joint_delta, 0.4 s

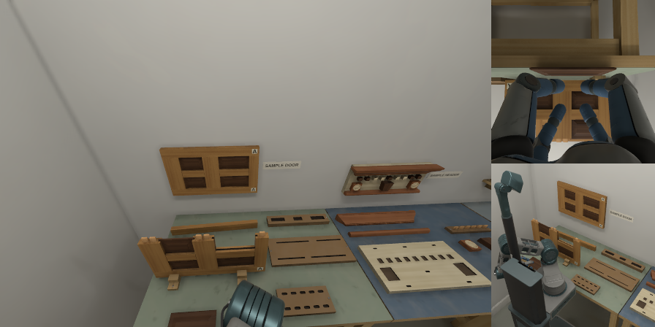R joints -52 -99 53 118 54 57 72, 156 334 64, 90 1 -45, 31 71 63, 42, tips 0 -31 156, 30 0 156, 0 29 156, -31 0 157. Torso joints 586. Base. Camera 30 159 782, 85 -5 -52, -5 -100 0

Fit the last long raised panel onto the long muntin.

R331628685440578546499506t500498501i503500501m500503501r497500501 T502 B500500500
